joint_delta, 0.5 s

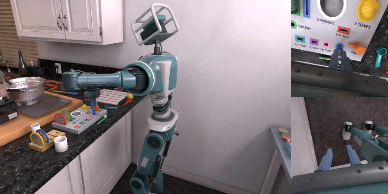R joints 2 26 -113 24 29 20 -112, 3 -334 478, -8 26 -96, -21 94 28, 40. L joints 93 41 -104 112 -92 78 72, 411 149 997, 0 0 -100, 2 -100 0, 9. Torso joints 486. Base. Camera -352 1055 1529, 36 -86 -37, -92 -40 2

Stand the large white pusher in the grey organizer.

R500500500499500500500500 L507502505503508508499512 B500500500
